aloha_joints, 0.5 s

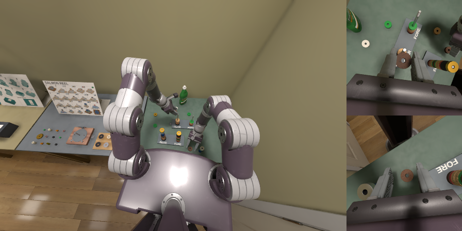R joints -14 52 48 73 25 41 4, 270 -73 64, -55 15 -82, 25 97 1, 50. L joints 1 35 26 102 83 30 31, 463 81 215, 19 -50 -85, -94 -35 -1, 32. Torso joints 874. Base. Camera 10 13 915, 51 10 -86, 18 -98 0
[0.009, 0.610, 0.457, 1.784, 1.454, 0.527, 0.542, 0.34, -0.245, 0.908, 0.840, 1.278, 0.440, 0.708, 0.076, 0.53, 0.874, 0.000, 0.000, 0.000]

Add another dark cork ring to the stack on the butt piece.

[-0.050, 0.635, 0.451, 1.751, 1.484, 0.511, 0.573, 0.29, -0.245, 0.907, 0.840, 1.279, 0.441, 0.708, 0.077, 0.53, 0.874, 0.000, 0.000, 0.000]
